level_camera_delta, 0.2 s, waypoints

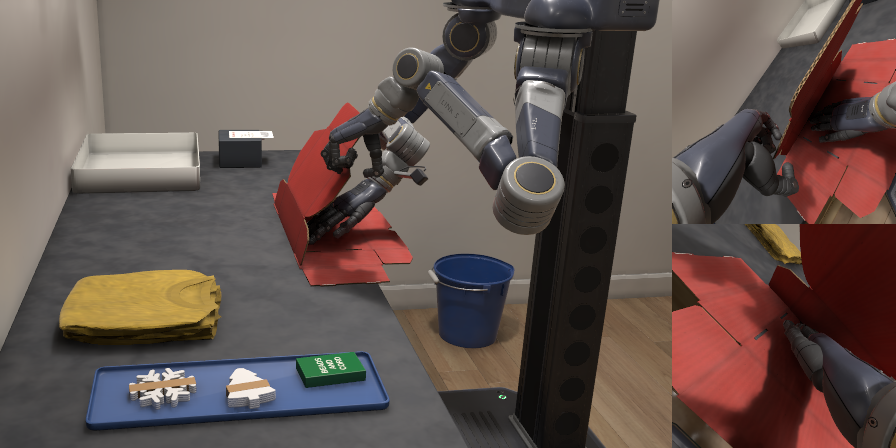R 48 594 1548, -7 100 -3, -90 -7 -43, 31, tips 56 104 74, 27 144 97, 4 155 100, -18 145 97, -39 121 88. L 41 415 1434, -1 100 0, 95 1 -32, 24, tips 16 -19 106, 17 -72 107, 6 -44 75, -10 -40 66, -21 -39 59. Base. Camera 1355, 1 33 94, 100 -3 0

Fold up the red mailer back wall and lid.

R501505502502500496485t500500500i500500500m500490511r499500501l500502497 L530519503500515499501t500500500i499499500m500500500r500500500l501500500 B500500500
